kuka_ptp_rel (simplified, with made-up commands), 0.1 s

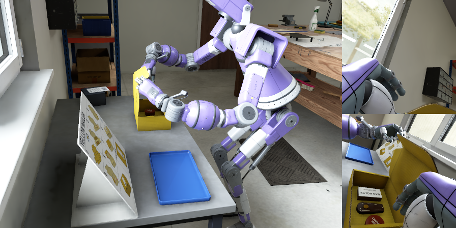R joints 63 41 -22 103 85 -72 -25, 517 -128 144, -2 33 -94, 52 81 27, 31, tips 15 24 124, 23 69 125, 6 70 125, -10 40 65. L joints 53 35 -8 84 136 -51 -40, 581 177 237, 14 -97 -19, -72 3 -69, 31, tips 15 -24 124, 24 -70 125, 7 -70 125, -10 -41 65. Torso joints 360. Base. Camera 728 1490 655, -18 -90 -39, -98 19 2

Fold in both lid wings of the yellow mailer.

R: PTP_REL {A1 -0.53, A2 0.70, A3 1.14, A4 -0.07, A5 -0.33, A6 0.57, A7 5.11}
R: GRIP(30.5)
L: PTP_REL {A1 1.47, A2 4.51, A3 -3.59, A4 1.29, A5 -2.82, A6 3.08, A7 7.76}
L: GRIP(30.6)
